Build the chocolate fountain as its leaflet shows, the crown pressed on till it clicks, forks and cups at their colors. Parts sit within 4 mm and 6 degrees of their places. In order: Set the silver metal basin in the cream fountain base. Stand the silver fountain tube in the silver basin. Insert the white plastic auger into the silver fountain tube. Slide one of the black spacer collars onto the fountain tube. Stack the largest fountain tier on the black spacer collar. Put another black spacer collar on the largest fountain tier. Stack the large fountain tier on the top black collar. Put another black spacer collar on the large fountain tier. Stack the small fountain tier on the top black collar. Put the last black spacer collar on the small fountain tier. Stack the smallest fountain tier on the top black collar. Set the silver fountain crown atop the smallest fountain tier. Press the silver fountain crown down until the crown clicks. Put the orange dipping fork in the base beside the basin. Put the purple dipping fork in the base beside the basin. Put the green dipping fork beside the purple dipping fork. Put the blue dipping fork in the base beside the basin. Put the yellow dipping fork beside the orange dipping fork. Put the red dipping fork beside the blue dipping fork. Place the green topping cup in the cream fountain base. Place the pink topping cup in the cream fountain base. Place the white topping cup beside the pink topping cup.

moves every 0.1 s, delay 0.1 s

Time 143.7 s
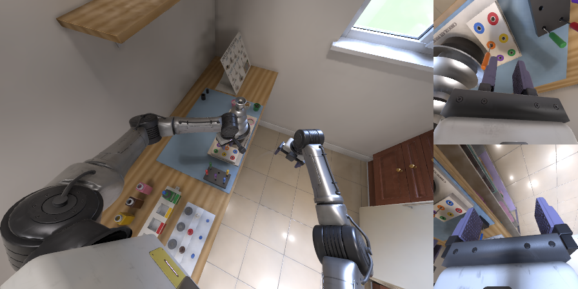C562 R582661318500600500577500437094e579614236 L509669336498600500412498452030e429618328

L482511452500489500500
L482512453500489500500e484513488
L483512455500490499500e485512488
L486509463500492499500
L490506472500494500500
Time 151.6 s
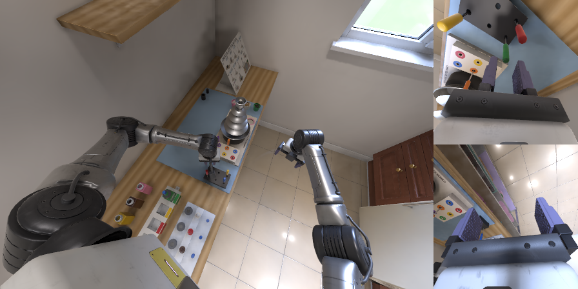C562 R582662318500600500577500437094e579614236 L490676318500600500400500502030e410617325

hold
hold
L501512500
L501524500
L500528499
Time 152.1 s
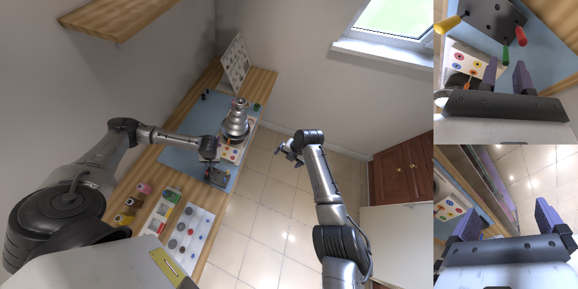C562 R582662318500600500577500437094e579614236 L490680318500600500400500502030e410618325

L500524500
L500514501
hold
hold
hold
L500500500
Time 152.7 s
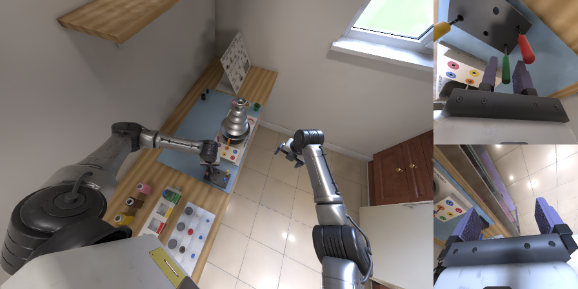C562 R582662318500600500577500437094e579614236 L490688318500600500400500502030e411622322

L500500500500500500470
hold
hold
hold
hold
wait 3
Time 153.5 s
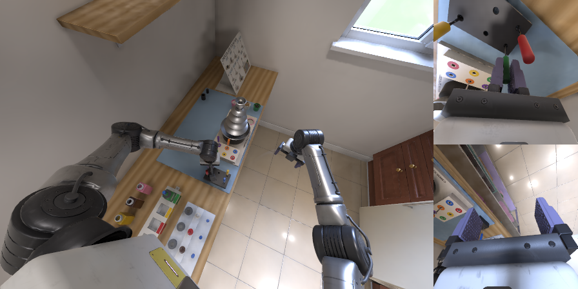C562 R582662318500600500577500437094e579614236 L490688318500600500400500502012e411622322

L500498500
L500488500
L500477500
L500474502500501500500e498488508
L501477504500503500500e499488508
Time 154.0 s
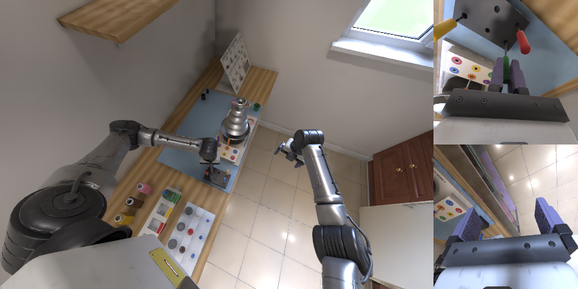C562 R582662318500600500577500437094e579614236 L490681318500600500400500502012e410620323

L502482510500505500500e500489507
L504486517499507499500
L506490528499511499500
L508493537500514499500
L510498543500516499500
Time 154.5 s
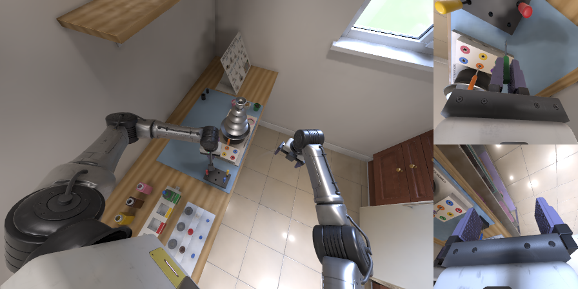C562 R582662318500600500577500437094e579614236 L492673328501600499401501517012e411614327

L510501544500516498500
L509501537500514498500
L506501527500511499500
L503501514
hold
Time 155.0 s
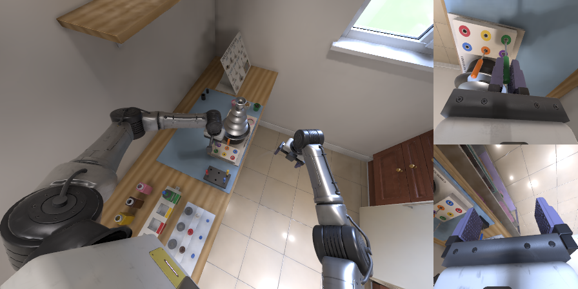C562 R582662318500600500577500437094e579614236 L496673347503600498408503540012e416611330

hold
hold
L500508500
L500515500
L500518500
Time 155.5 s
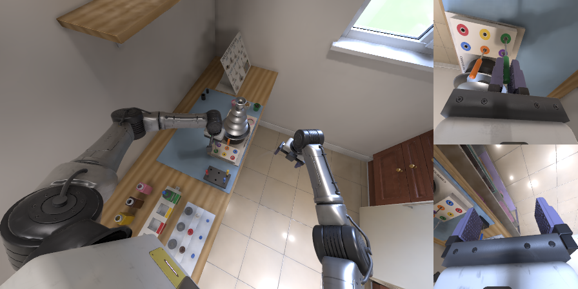C562 R582662318500600500577500437094e579614236 L496676347503600499408503540012e417611330

L499517500
L499515501
L499513501
L499508500
hold
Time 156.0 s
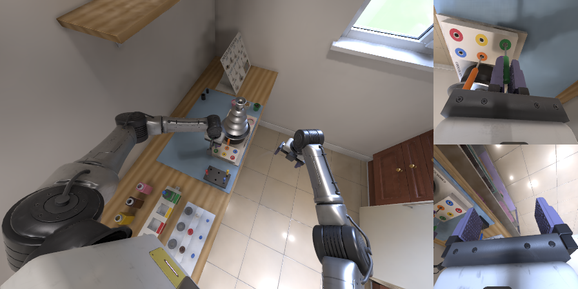C562 R582662318500600500577500437094e579614236 L496684347503600498408504540012e418615329

hold
L499501500500501501518
hold
hold
hold
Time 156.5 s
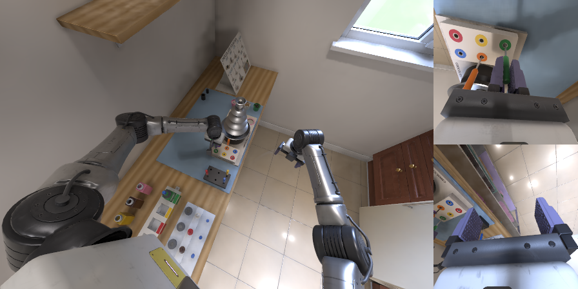C562 R582662318500600500577500437094e579614236 L496684347503600498409503541017e418615328

hold
L501499500
L501493500
L501482500e496490505
L500474500
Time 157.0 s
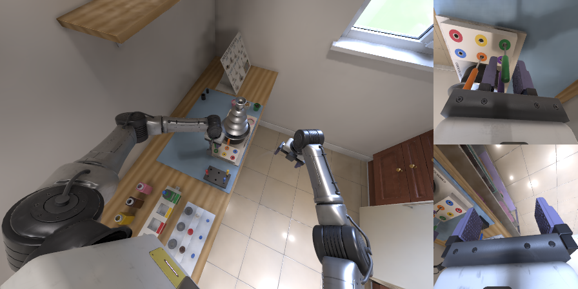C562 R582662318500600500577500437094e579614236 L496682347503600498409503541030e418615329

L499472501
L501477495500501500500
L503482488500503500500
L505488479500505500500
L507493470500507501500
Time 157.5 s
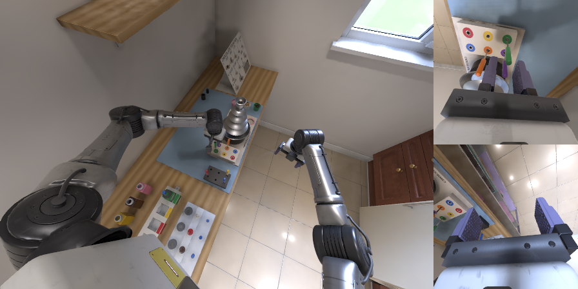C562 R582661318500600500577500437094e579614236 L497669343503600499410503543030e416610331

L510499461500509501500
L512503454500510501500
L512507451501511501500
L512510450501511500500e517513495
L512512450500511500500
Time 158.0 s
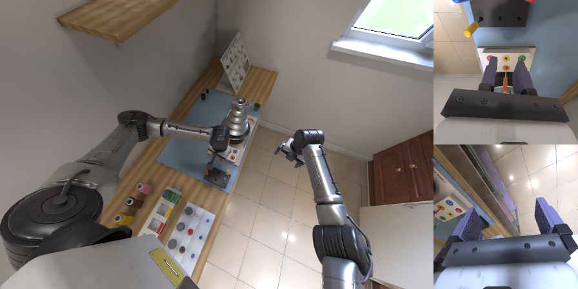C562 R582661318500600500577500437094e579614236 L503670321501600500419501559030e420614330

L512512451500511501500
L511511457500510501500
L509508467500507500500
L505504479500505500500
L502502491
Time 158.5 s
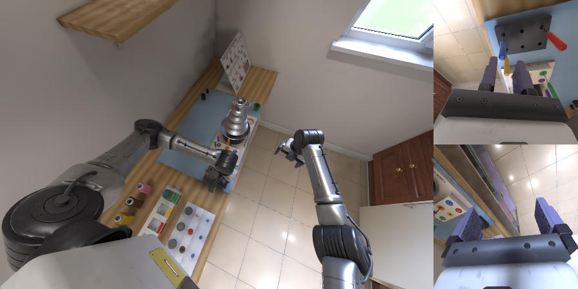C562 R582661318500600500577500437094e579614236 L508676299500600500430500572030e431622326

hold
hold
hold
L499512500
L499524500
L499528499
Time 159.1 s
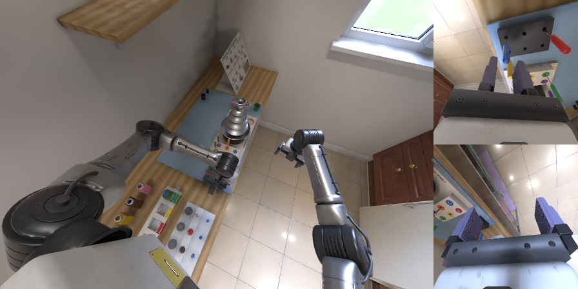C562 R582661318500600500577500437094e579614236 L509678298500600500431500572030e432624325

L500523500
L500513501
hold
L500501500
hold
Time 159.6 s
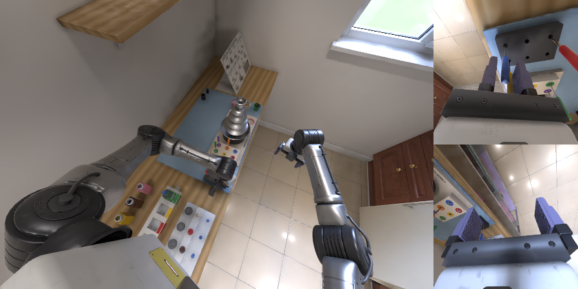C562 R582661318500600500577500437094e579614236 L508687298500600500431500572030e431627322

hold
hold
L500499500500500500470
hold
hold
hold
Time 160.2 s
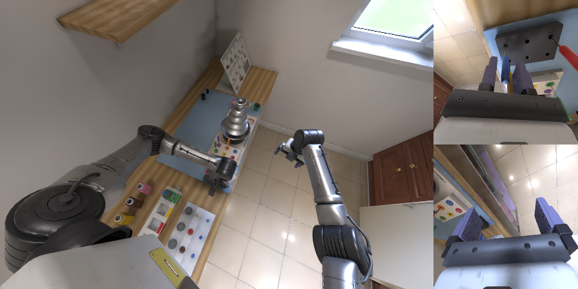C562 R582661318500600500577500437094e579614236 L508687298500600500431500572026e431627322

hold
hold
L500494500
L500482500e502491507
L500475502
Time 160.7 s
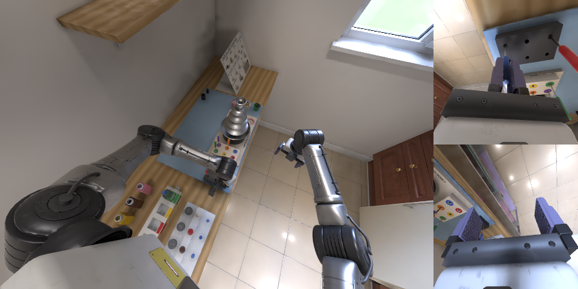C562 R582662318500600500577500437094e579614236 L508687298500600500431500572012e431627322

L499475504500499500500
L495480508500497501500
L492484517500496501500
L493488528500494500500
L497490536500492500500
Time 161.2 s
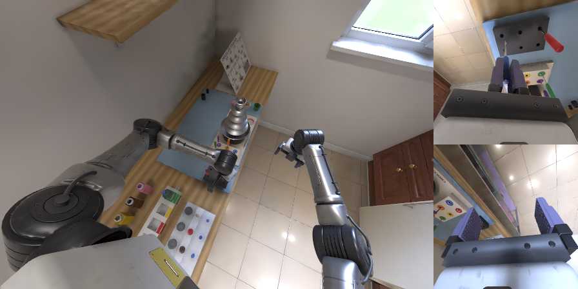C562 R582661318500600500577500437094e579614236 L506675302500600500429500570012e429621326

L504493543501491501500
L511496548501491501500
L517499549501490501500
L523501548501489500500
L529503544501489500500e530496503
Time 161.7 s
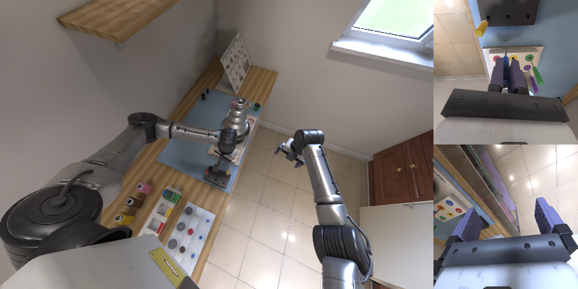C562 R582661318500600500577500437094e579614236 L509672325498600501418498557012e429616330

L533503540501490501500
L533503532501491501500
L529502522501493500500
L520501512501495500500
L509501505
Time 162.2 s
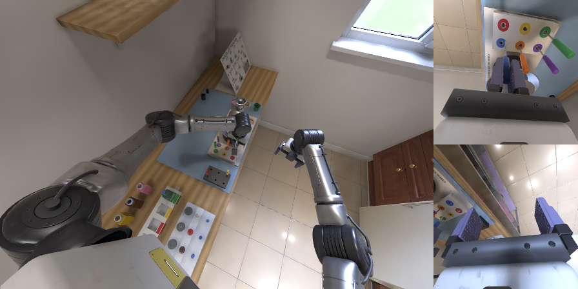C562 R582661318500600500577500437094e579614236 L525673344497600501409497542012e447615330

hold
L500500500
hold
hold
L500508500
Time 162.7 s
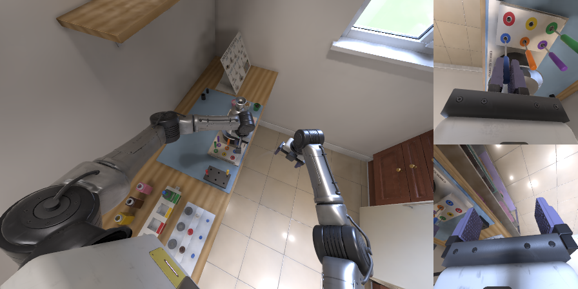C562 R582661318500600500577500437094e579614236 L527673345497600501408497540012e450615329

L501515500
L501518499
L501517499
L501516499
L501513499
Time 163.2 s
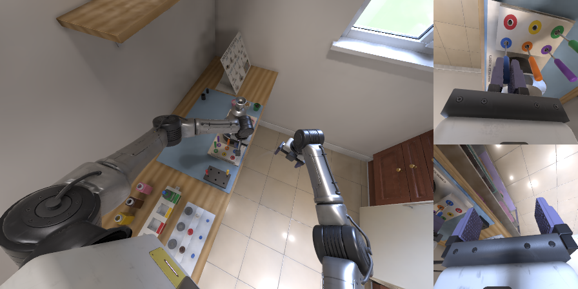C562 R582661318500600500577500437094e579614236 L528681345497600501408496540012e451617327

L501507500
hold
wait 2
L500502499500500499518
hold
hold
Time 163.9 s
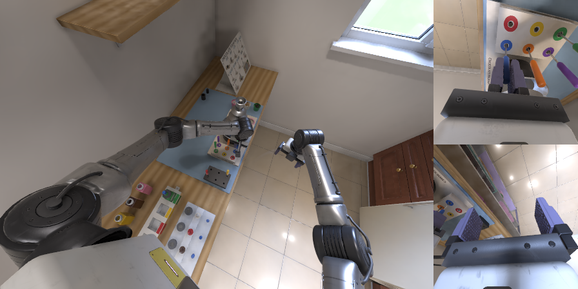C562 R582661318500600500577500437094e579614236 L528683345496600501408496540012e452619326

hold
hold
hold
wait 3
L500500500
hold
